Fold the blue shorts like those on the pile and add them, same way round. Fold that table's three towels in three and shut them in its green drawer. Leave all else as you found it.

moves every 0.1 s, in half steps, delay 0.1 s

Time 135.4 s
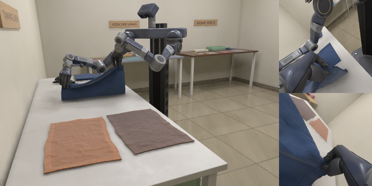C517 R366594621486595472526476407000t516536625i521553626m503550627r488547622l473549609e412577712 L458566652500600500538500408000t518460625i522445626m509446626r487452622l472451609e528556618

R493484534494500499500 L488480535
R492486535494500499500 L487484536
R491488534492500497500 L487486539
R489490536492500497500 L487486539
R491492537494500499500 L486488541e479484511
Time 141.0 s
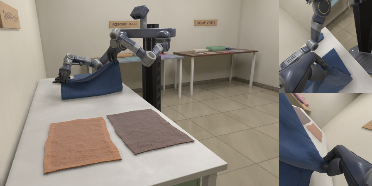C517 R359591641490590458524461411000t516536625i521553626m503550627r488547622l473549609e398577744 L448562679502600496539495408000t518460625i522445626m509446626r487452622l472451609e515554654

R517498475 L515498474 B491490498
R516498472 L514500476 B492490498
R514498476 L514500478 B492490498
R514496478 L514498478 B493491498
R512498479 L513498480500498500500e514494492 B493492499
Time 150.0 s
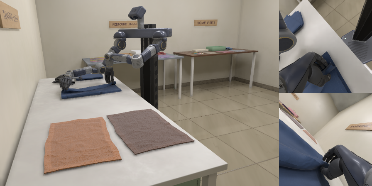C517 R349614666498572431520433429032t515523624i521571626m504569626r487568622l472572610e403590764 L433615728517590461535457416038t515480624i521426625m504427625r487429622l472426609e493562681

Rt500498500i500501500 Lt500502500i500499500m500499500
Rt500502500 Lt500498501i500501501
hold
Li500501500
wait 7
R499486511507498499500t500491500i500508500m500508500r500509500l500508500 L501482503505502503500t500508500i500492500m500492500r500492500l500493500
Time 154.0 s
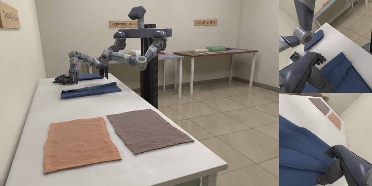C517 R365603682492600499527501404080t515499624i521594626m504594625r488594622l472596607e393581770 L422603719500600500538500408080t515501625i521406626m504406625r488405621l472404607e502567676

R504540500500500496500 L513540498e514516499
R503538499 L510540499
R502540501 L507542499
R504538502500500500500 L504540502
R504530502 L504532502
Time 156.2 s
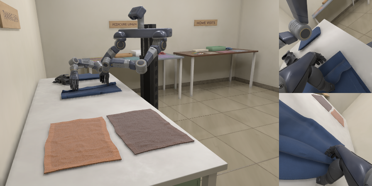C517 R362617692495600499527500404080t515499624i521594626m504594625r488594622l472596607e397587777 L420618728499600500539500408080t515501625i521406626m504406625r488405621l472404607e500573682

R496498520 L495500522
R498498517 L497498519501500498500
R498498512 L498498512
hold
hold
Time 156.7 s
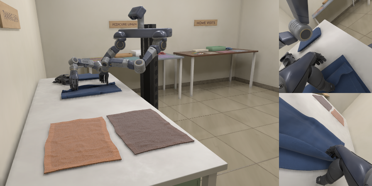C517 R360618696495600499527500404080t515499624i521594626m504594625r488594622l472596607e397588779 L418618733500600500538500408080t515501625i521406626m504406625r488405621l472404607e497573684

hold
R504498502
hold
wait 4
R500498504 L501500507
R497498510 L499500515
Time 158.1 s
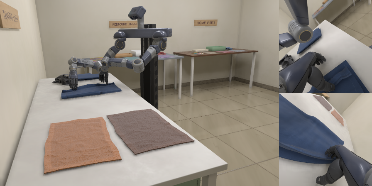C517 R356618701495600498527499404080t515499624i521594626m504594625r488595622l472596607e397588781 L416618741500600500538500408080t515501625i521406626m504406625r488405621l472404607e494572686

R488498521 L495498529
R488496521 L496496532
R486496522 L495498534
R487496520 L496498532
R490496518 L496496528
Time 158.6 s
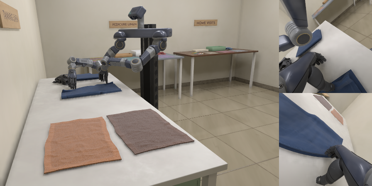C517 R352617707495600498527500404080t515499624i521594626m504595625r488595622l472596607e397587783 L414618749500600500538500408080t515501625i521406626m504406625r488405621l472404607e491572690

R493494512 L497492521
R498490508 L499490515
R500484504 L499486511
R501480503 L501482507
R503474504 L501476507
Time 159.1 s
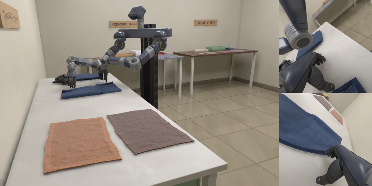C517 R351615709495600498527500404080t515499624i521594626m504595625r488595622l472596607e396586784 L413615753500600500539500408080t515501625i521406626m504406625r488405621l472404607e488570692

R503470504 L501470507
R501464503 L502464505
R503462504 L503462504e489476494
R504466502 L501468503e491478495
R502476501 L502474501
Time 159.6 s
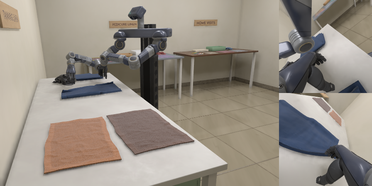C517 R351606709495600498527500404080t515499624i521594626m504595625r488595622l472596607e393584784 L413606754500600500539500408080t515501625i521406626m504406625r488405621l472404607e486565691

R503486499
hold
hold
hold
R496498482499500502500 L511498497
R489500458 L521498491
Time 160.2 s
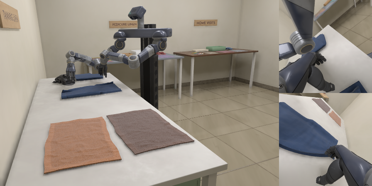C517 R351604709495600498527500404080t515499624i521594626m504595625r488595622l472596607e392582783 L413604754500600500538500408080t515501625i521406626m504406625r488405621l472404607e486565690

R485500435500500504500e480472462 L529500484
R482500421499500506500e480466453 L534502480
R481502423498500508500 L536506481
R484502430498500508500 L533508482498500499500
R485504439496500507500 L530510482
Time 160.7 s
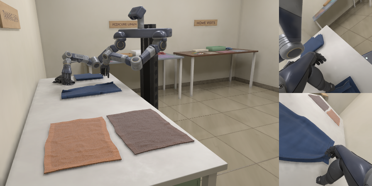C517 R345605690491600498528500404080t515499624i521594626m504595625r488595622l472596607e388574769 L421605749500600500539500408080t515501625i521406626m504406625r488405621l472404607e493569684

R488506448496502507500 L527512483
R492508457498502508500 L525512484
R495512463499500506500 L522516485
R496528470 L518530487
R498542478498500504500 L516540488e521518495
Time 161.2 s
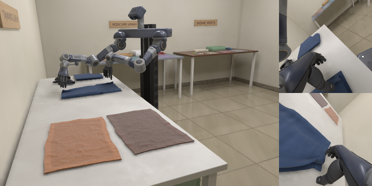C517 R342609677486599496527500404080t515499624i521594626m504595625r488595622l472596607e388570760 L427610744500600500539500408080t515501625i521406626m504406625r488405621l472404607e500573682

R499544486 L512542491e520516497
R502538492 L508536493e513514501
R504520497500500500500 L506520497
hold
hold
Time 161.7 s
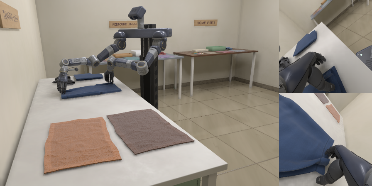C517 R341618674485599496527500404080t515499624i521594626m504595625r488595622l472596607e390571757 L429618742500600499539499408080t515501625i521406626m504406625r488405621l472404607e503576681

R504498502
hold
L502500501
R502498505 L500500504
R499498511 L500500509
R495498518 L499500515
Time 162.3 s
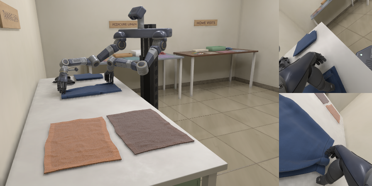C517 R341618674485599496527500404080t515499624i521594626m504595625r488595622l472596607e390571758 L429619743500600499538499408080t515501625i521406626m504406625r488405621l472404607e503576682

R494496524 L497500521
R492496527 L495500525
R491498529 L495500527
R491498529 L495500525
R491498529 L496498523502500501500
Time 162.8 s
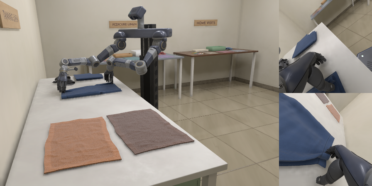C517 R338618681485599496527500404081t515499624i521594626m504595625r488595622l472596607e389573762 L427619749500600499538499408080t515501625i521406626m504406625r488405621l472404607e499576685

R492498532 L496498523
R492498532 L496498523
R490498531 L495498525
R489498533 L495498525
R489498533 L495498522
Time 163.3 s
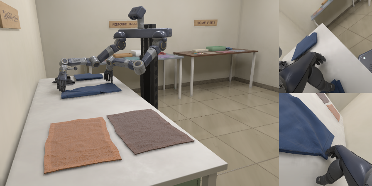C517 R335618689485599496527500404081t515499624i521595625m504595625r488595622l472596607e389575767 L425619756500600500538500408080t515501625i521406626m504406625r488405621l472404607e496576688

R490498531e493494517 L496498520
R493496526 L499498515
R495494518 L500498512
R500492512 L501494507
R503486511 L498486504
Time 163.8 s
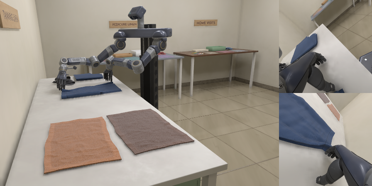C517 R332618696485599496527500404081t515499624i521595626m504595625r488595622l472596607e388574771 L424618760500600500538500408080t515501625i521406626m504406625r488405621l472404607e493575690

R506478510 L498478504
R509472509 L501474503
R510466510 L501470503
R513460509 L499464502
R512462507 L499464502e487478495
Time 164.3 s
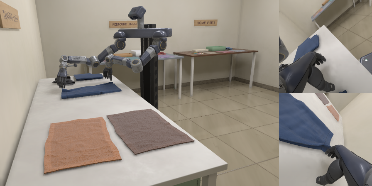C517 R333611698485599496527500404081t515499624i521595626m504595625r488595622l472596607e387574774 L423612760500600500539500408080t515501625i521406626m504406625r488405621l472404607e491572690

R511470506 L500472500
R507480504 L501482498
L502492501
R504496500
hold
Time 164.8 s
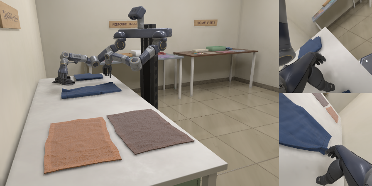C517 R335606699485599496527500404081t515499624i521595626m504595625r488595622l472596607e387574775 L422607760500600500538500408080t515501625i521406626m504406625r488405621l472404607e490569689

hold
R504492500 L508494486500492500500
R508488498 L516486470500484500500
R514480496500502500500 L525480454500476500500
R519478494501504498500 L532476442500470500500
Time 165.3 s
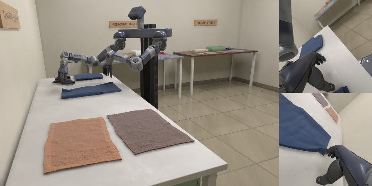C517 R336603699485599496526500404081t515499624i521595626m504595625r488595622l472596607e387574775 L425604754500600500549500413080t515501625i521406626m504406625r488405621l472404607e495570684

R522476494 L535474437500468500500
R523478492500502500500 L535476437500466500500e555500457
R524482493500502500500 L532478438500466500500
R524484493501504498500 L532482438498468499500
R527486492 L532488438498468499500
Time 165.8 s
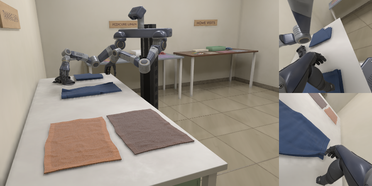C517 R341598696486599497523500403081t515499624i521595626m504595625r488595622l472596607e387575775 L433598737500600500573501432080t515501625i521406626m504406625r488405621l472404607e510572673

R531490490498504499500 L532492438500466500500
R532492488498504499500 L534496439500466500500
R534492489501506498500e504504502 L534498439498468499500
R536494488501506498500 L533498436498468499500
R536494488499506497500 L533498436500468500500
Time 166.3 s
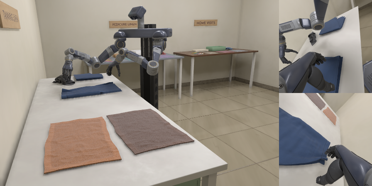C517 R350597693487599497519500402081t515499624i521595626m504595625r488595622l472596607e389577776 L442597719499600500591501459080t515501625i521406626m504406625r488405621l472404607e527575670

R540494485499506497500 L533498436500468500500e557506492
R544494483499506497500 L532498438500466500500
R546494482499506497500 L532496438498466499500
R548494483501506498500 L532498438498468499500
R550496484501506498500 L533498436500468500500
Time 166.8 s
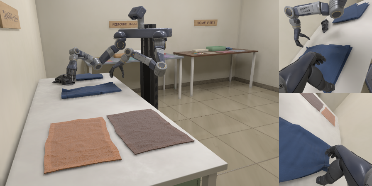C517 R361595688489599498513499401081t515499624i521595626m504595625r488595622l472596607e392581775 L450597701500600500599500489080t515501625i521406626m504406625r488405621l472404607e541578669

R551496482501506498500 L534498439500468500500
R554496480501506498500 L532498438498466499500
R554496480499506497500 L532498438500466500500e537500504
R557498479499506497500 L532500438500468500500
R559498480501506498500e507504488 L532500438498468499500
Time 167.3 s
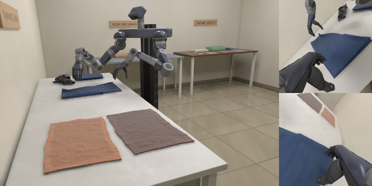C517 R376595683491600498507499400081t515499624i521595626m504595625r488595622l472596607e395585771 L459597684499600500598501521080t515501625i521406626m504406625r488405621l472404607e553580672

R561498476501506498500 L531500439500466500500
R561498476500508496500 L531500439500466500500
R568502476500510496500 L532500438500468500500
R572502473499512497500 L532500438498468499500
R577504472500512496500 L531502439498468499500
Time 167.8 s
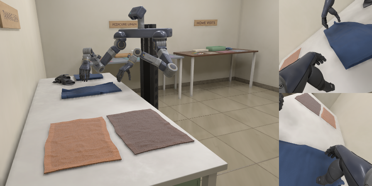C517 R394595676494600500498499400081t515499624i521595626m504595625r488595622l472596607e399587766 L467597666500600500586500551080t515501625i521406626m504406625r488405621l472404607e560582675

R581506469500510496500 L530504441500468500500e516498504
R585508467500510496500 L531504439500468500500
R589508467500512496500 L531504439500468500500
R592510466499512497500e519498460 L530506441500468500500
R589510467499510497500 L529506443498470499500
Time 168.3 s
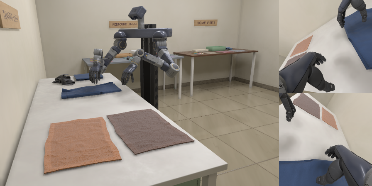C517 R417598666498600500487500401081t515499624i521595626m504595625r488595622l472596607e404588756 L475598649500600500567500574080t515501625i521406626m504406625r488405621l472404607e563582676

R573506474499508497500 L523504453498474499500
R554504481499506497500 L517502468500482500500
R528502490 L508500486500490500500
hold
hold
